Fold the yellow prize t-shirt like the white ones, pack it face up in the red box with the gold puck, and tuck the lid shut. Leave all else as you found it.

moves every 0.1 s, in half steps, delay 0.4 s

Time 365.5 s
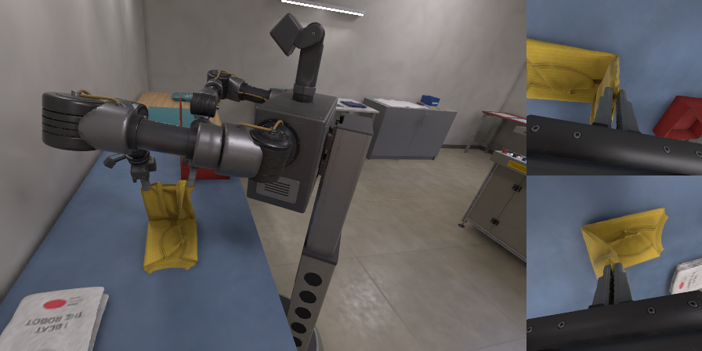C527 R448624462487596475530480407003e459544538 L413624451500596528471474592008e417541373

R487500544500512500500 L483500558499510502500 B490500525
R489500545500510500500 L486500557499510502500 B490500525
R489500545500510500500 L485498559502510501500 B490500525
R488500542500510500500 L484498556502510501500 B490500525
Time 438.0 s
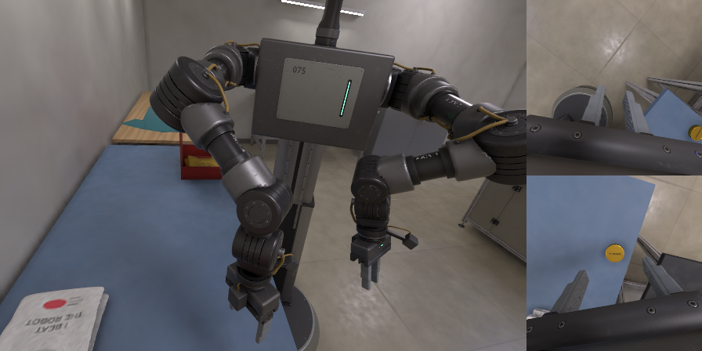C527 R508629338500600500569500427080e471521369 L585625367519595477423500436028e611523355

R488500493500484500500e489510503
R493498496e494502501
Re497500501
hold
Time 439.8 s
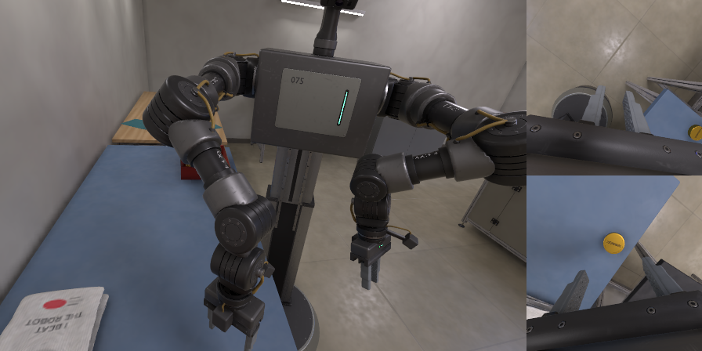C527 R501636333500600500586500448080e467530370 L585625367519595477423500436028e612523355

R500548500e497548501 Le506502506
R502546501e497546501 Le506502506
R499544502e497544501 Le507502507
R500544500e500544500 L500500500e506502509
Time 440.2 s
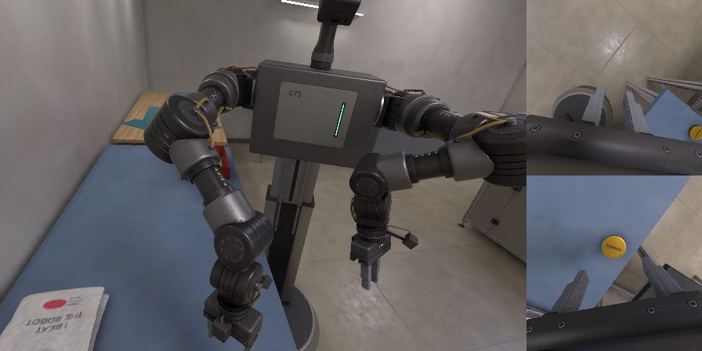C527 R501645333500600500586500448080e467539370 L585625367519595477423500436028e612524356

R500542500e500542500 Le506502509
R500538500e500538500 Le506502509
R500532500e497532501 L500500500e506502509
R500528500e497528501 Le505504508
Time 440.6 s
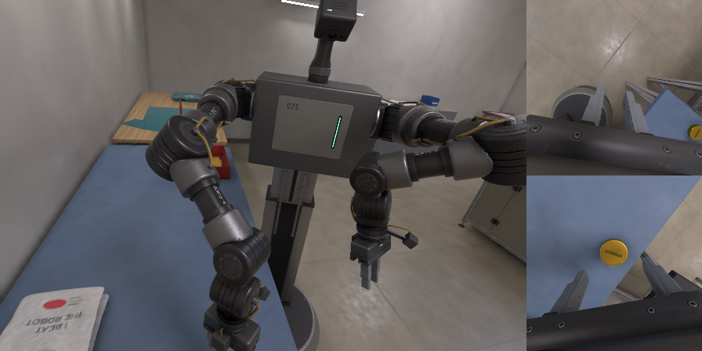C527 R501654333500600500586500449080e467548370 L585624367519595477423500436028e613524357

R500522500e500522500 L500502500e504502505
R500518500e500516500 Le502502504
Re500512500
R502506501
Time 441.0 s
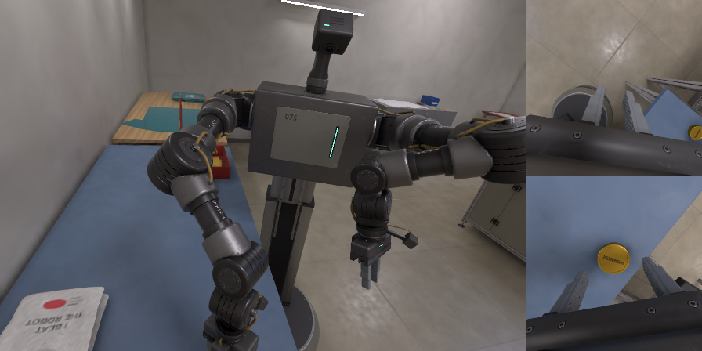C527 R501661333500600500586500448080e467556370 L585624367519595477423500436028e615525359

hold
hold
hold
R500506500498498499497
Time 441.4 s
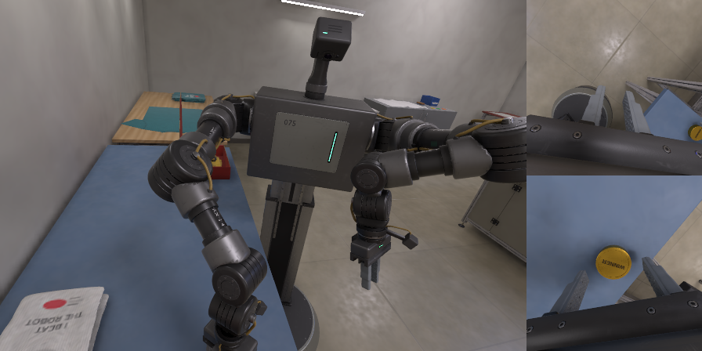C527 R501666333500600500586500448080e467560370 L585625367519595477423500436028e615525360

R498510499498498499495
R497514501
R498518499500500500496
R500520500
R501520498
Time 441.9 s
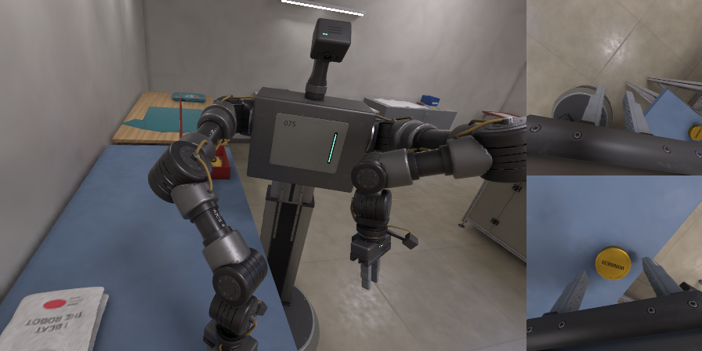C527 R501666333500600500586500449080e467560370 L585625367519595477423500436028e616525360

R501516498
R502512501
hold
R500502500
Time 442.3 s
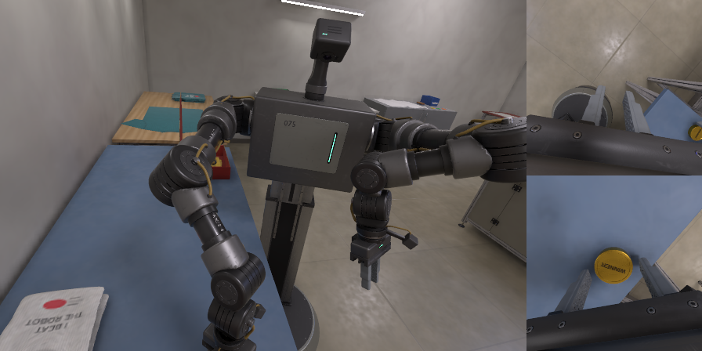C527 R501669333500600500586500449071e467563370 L585625367519595477423500436028e616525360

hold
hold
hold
R500500500499500502460
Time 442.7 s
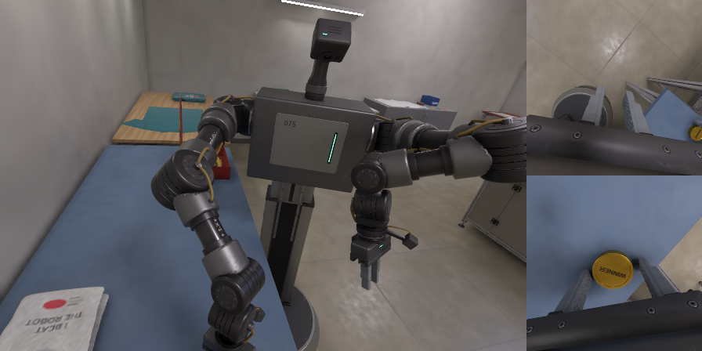C527 R501672333500600500586500449071e468565370 L585625367519595477423500436028e616525360

R500500500499500502460
R500500500500500500460
R500500500500500500460
R500500500500500500490
R500500500500500500490
R500500500500500500490
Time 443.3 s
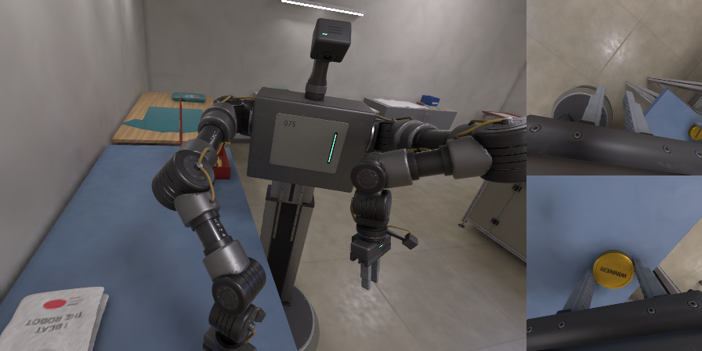C527 R501672333499600499586500449055e468565370 L585625367519595477423500436028e616525360

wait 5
R499486502500496500500
R499472502500492500500
R500452500500486500500
R503444502501482498500
R503438502500476500500
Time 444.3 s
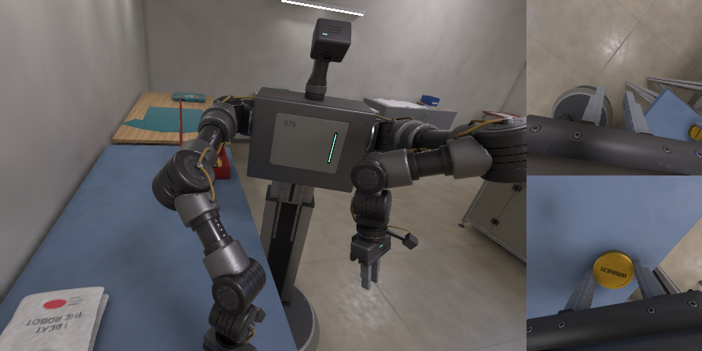C527 R501672333500600500586500449054e468565370 L585625367519595477423500436028e616525360

R504444505500472500500
R507456507500466500500
R510468511503464499500e493480500
R514476516502462501500e496484500
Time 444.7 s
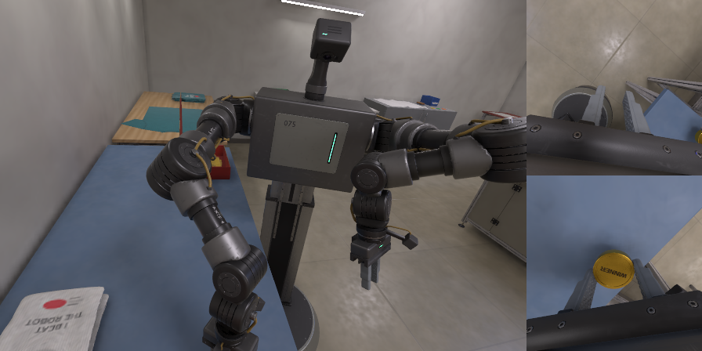C527 R501663333500600499591500459054e466558370 L585625367519595477423500436028e616525360

R517478518500464500500e502480501
R521478523500464500500
R524478526500462500500
R525476527500462500500
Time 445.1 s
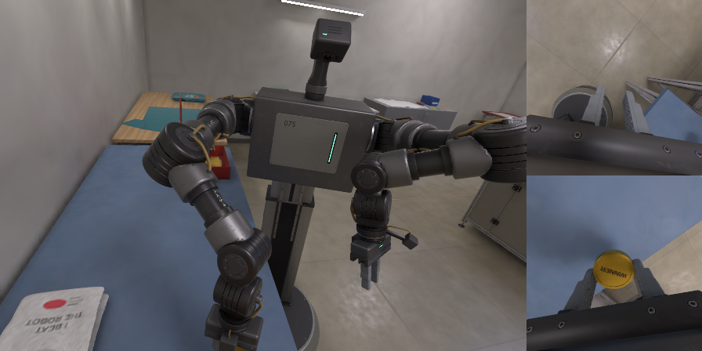C527 R503654335500600500598500481054e465551370 L586625367519595477423500436028e616525360

R525478527500462500500
R525480525501464498500
R525482525501464498500
R524484522500464500500
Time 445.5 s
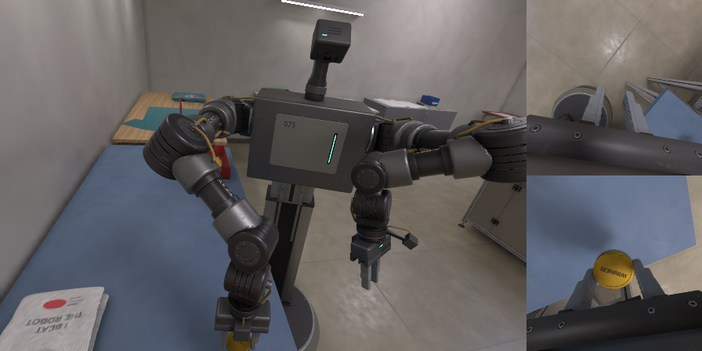C527 R507650339500600499600500506054e465546370 L585625367519595477423500436028e616525360

R521484520500462500500
R517486515500462500500
R513488510500464500500
R510490506500464500500
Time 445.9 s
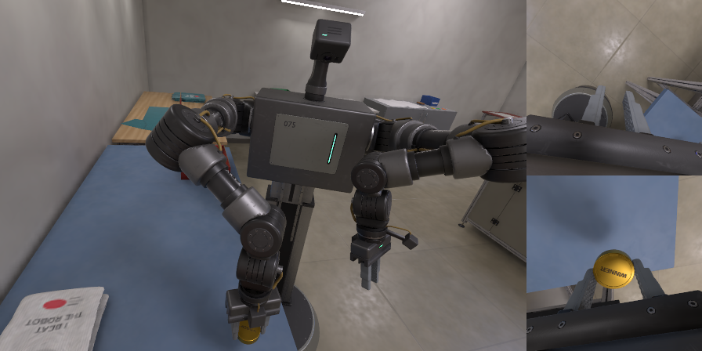C527 R512646344501600500595500531054e467542370 L585625367519595477423500436028e616525360

R508490502500464500500
R508492502500462500500
R508492502500462500500
R507492504500464500500
